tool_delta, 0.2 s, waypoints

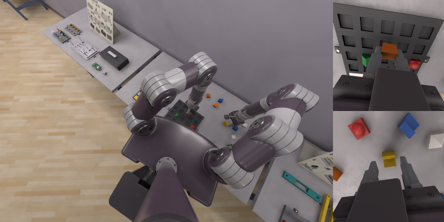R 477 822 228, 0 100 0, 19 0 -98, 48. L 170 799 305, 1 100 0, 74 -1 -68, 29. Base. Camera 883, 0 93 36, 100 0 0

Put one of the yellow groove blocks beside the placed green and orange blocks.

R500500500 L486496503501500496488 B500500500
